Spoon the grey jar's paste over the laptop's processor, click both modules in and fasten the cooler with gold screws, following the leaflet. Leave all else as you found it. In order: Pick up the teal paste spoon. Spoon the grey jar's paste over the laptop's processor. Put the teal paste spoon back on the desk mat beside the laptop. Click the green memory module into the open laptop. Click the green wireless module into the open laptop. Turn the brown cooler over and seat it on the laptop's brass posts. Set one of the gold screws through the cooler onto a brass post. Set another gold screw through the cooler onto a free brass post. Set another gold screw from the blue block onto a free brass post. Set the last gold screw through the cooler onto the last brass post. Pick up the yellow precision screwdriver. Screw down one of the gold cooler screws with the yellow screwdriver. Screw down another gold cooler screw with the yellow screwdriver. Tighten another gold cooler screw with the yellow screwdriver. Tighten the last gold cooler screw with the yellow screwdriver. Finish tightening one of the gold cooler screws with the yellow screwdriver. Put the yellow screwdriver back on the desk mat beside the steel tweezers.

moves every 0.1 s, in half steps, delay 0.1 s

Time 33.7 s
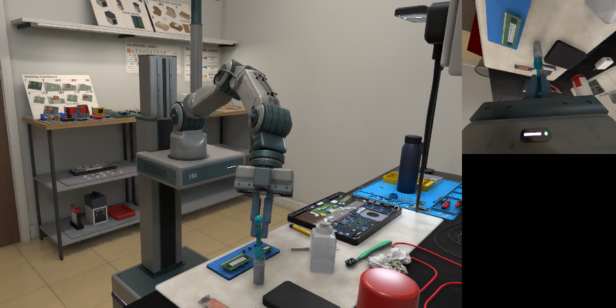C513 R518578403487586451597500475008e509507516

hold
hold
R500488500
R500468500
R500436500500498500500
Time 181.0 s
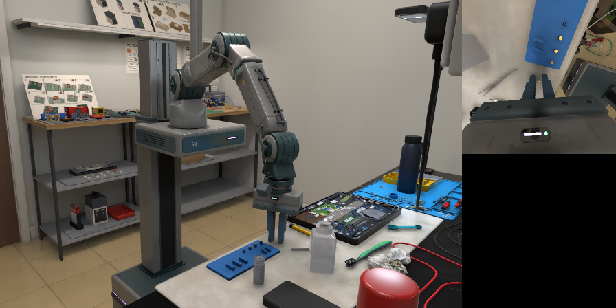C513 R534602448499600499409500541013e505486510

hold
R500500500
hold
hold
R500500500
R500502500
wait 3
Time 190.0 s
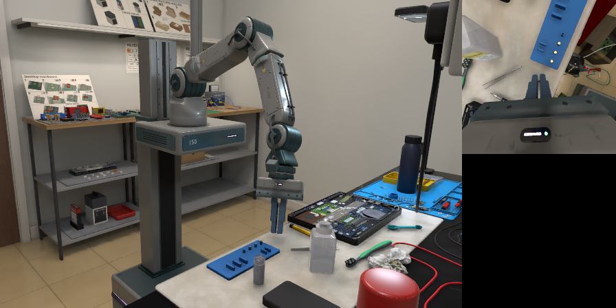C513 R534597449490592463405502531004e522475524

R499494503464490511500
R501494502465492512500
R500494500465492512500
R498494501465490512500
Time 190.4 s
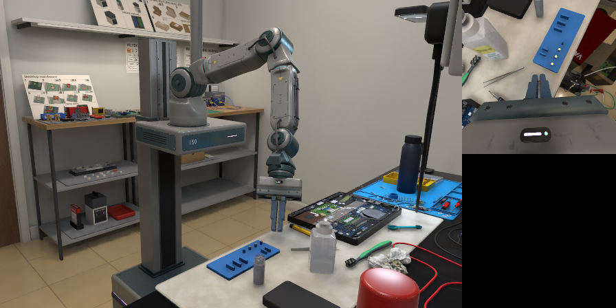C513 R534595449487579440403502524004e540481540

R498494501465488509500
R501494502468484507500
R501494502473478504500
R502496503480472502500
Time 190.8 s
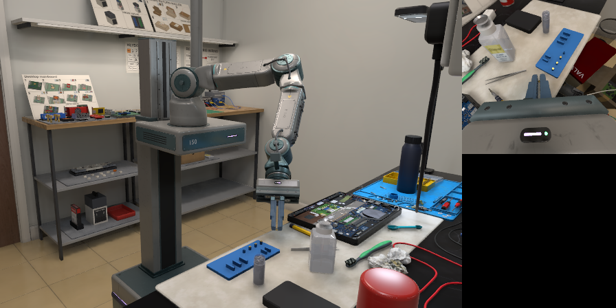C513 R534594449490562422401501513004e554499559

R502498503483468500500
R501500502484466499500
R501500502484466499500e502550506
R501500502484466499500
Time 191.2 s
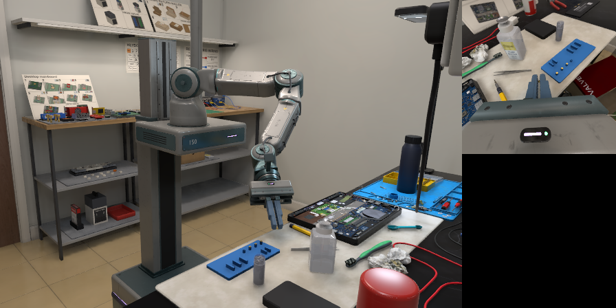C513 R534593449510552415401501489004e557511566

R499502503484466499500
R498504504482468495500
R499502503477472491500
R498502501475476488500
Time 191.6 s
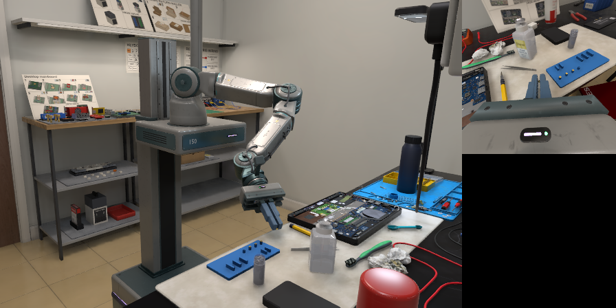C513 R534593450531541415406501466004e556524566

R498502501473478485500
R498504501470478484500e476564480
R499504503471478486500e476544465
R498504504474482487500e476526458
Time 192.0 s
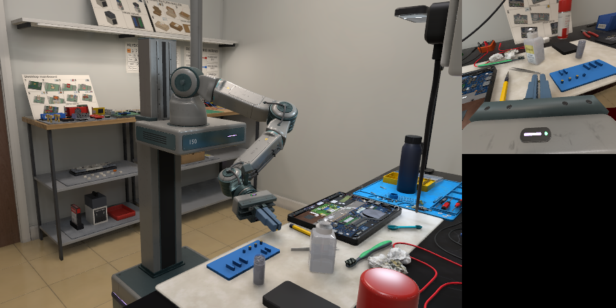C513 R534594450549520415413501450004e552539564

R498504504478484489500e478516457
R497510502487490492500e481510465
R497518499495496496500e487504475
R500520500e491498480
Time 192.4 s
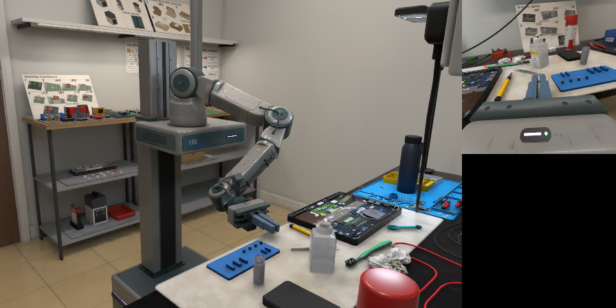C513 R534596451557506418418500442004e548543556

R500520500e493496483
R502512499e495498489
R500508500e497502495
Re499504498
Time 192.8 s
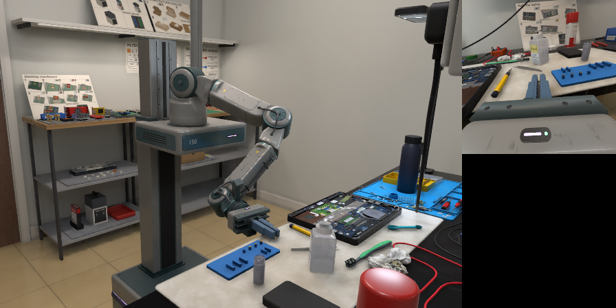C513 R534599451558506418418500442004e546543553

R500502500
hold
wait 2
R500502500
hold
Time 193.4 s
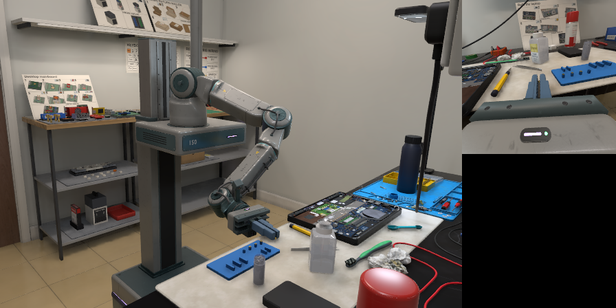C513 R534600451558506418418500442004e546543553

R498502501
hold
hold
hold
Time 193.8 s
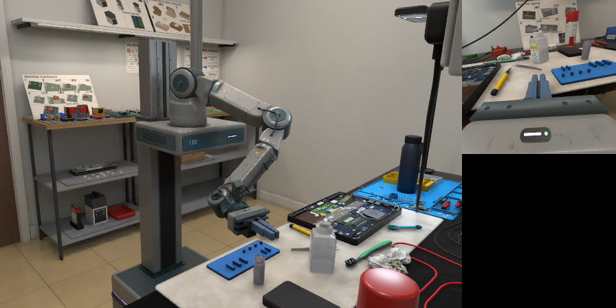C513 R534600451558506418418500442004e546544553

hold
R500502500
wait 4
R500502500
R500504500e499504498
hold
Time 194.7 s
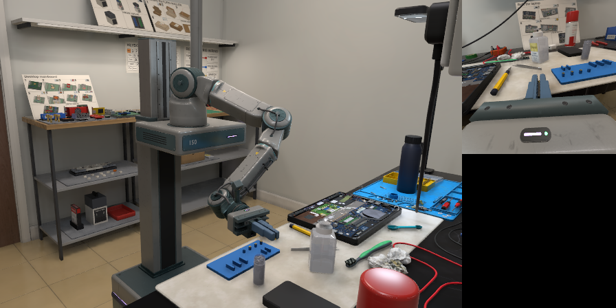C513 R534600451558506418418500442004e546544553

hold
hold
hold
R500502500
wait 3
R500502500500500500508
hold
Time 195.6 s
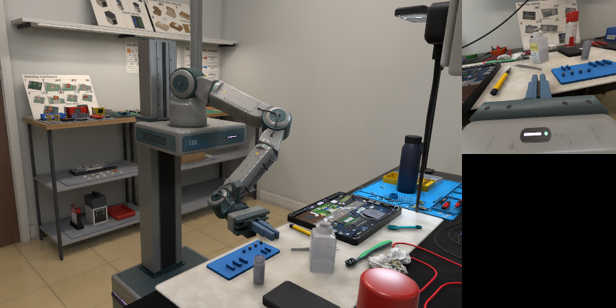C513 R534600451558505418418500442004e546544553

hold
hold
hold
hold
R500490500504500502500
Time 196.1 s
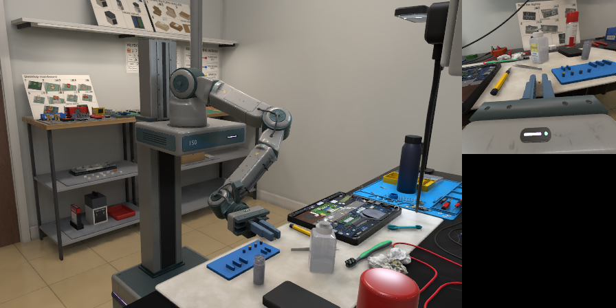C513 R534600451558505418418500442012e546544553

R502480499508500504500
R503480498515498511500
R503490498524498517500
R501496497528500520500
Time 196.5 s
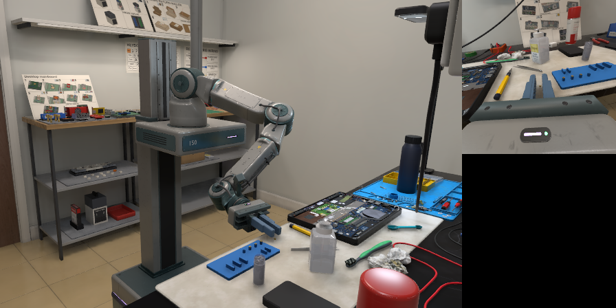C513 R534597451558515420419500442012e548540553

R502496499529500521500
R502498499530500523500
R501496497532500522500
R501498497531500520500
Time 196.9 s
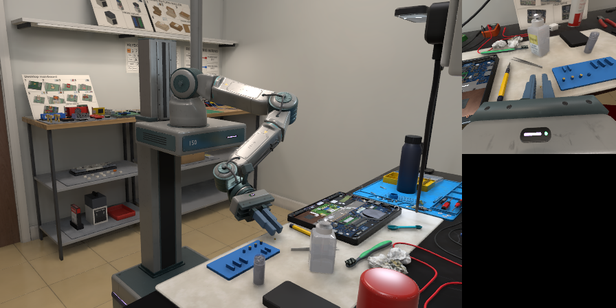C513 R535597450553540426419500442012e551531554

R502500499529500521500
R502502499530500523500
R502502499530500523500
R500502500532500522500
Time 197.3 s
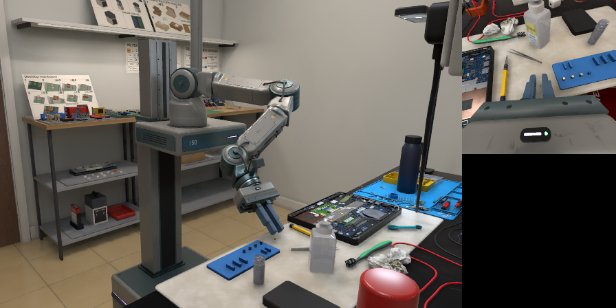C513 R535597450545563437418500442012e552520553

R500502500532500522500
R500504500532500522500
R498504501530500523500
R499502503530498523500
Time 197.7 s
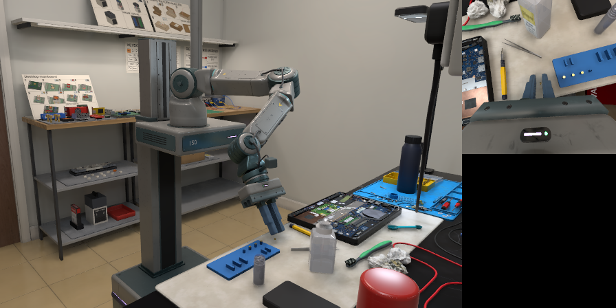C513 R535597450533582453418500442012e550510549

R501502502530498523500
R500502500532500522500
R498504501532500522500
R495504503528500520500
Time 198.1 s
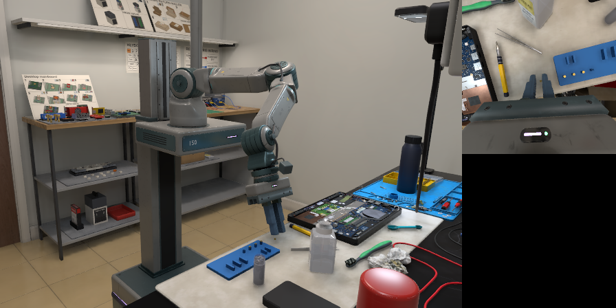C513 R535598450522593470419500442012e547506544

R495504503524500517500
R498508501516500513500
R502514499
R500512500
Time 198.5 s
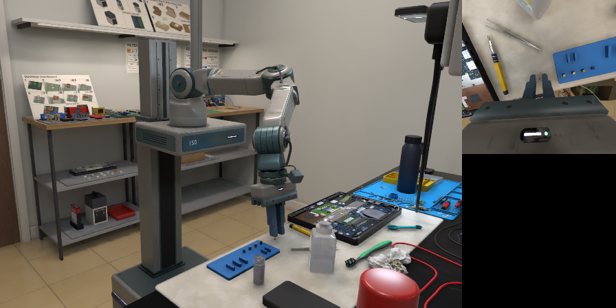C513 R535599450509599486419500442012e545508539

R500504500500500500500
hold
hold
R500506500
R499512498
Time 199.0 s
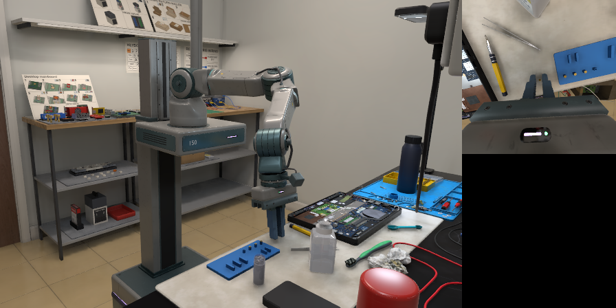C513 R535600450509599487419500442012e544510539

R499512498
R499508498
hold
hold
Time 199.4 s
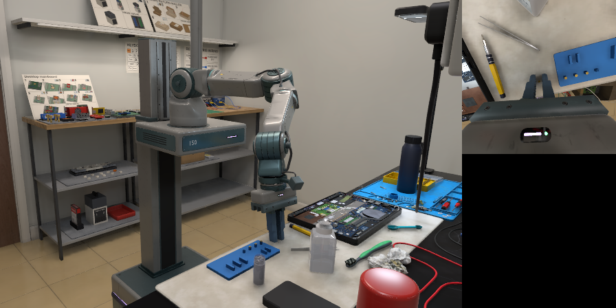C513 R534602450509599487419500442012e544511538

R500502500
R500500500
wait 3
R500500500500500500497
hold
hold
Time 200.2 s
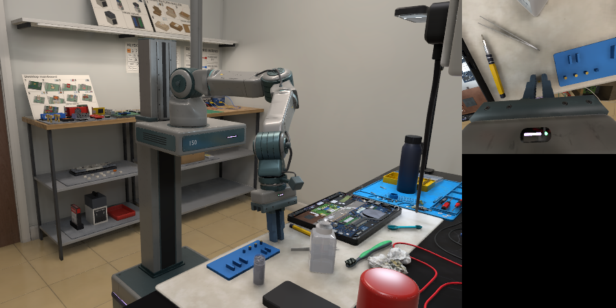C513 R534602450509599487419500442011e544511538

R500500500500500500497
hold
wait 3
R500490500
R498482501498500497500
